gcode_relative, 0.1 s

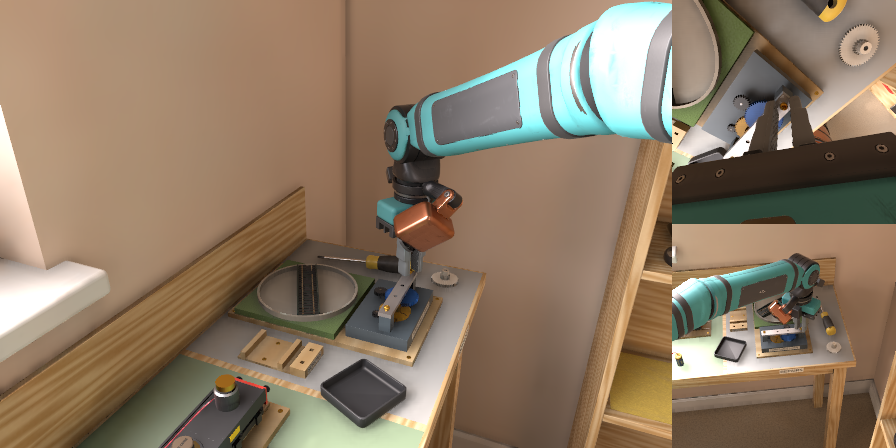R 504 -524 76, 0 0 -100, -62 -78 0, 15. Camera 338 214 494, 34 -84 -42, -93 -37 -1

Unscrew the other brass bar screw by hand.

G91 G1 X0.0 Y0.0 Z0.0 A0.0 B0.0 C5.7 S0.1
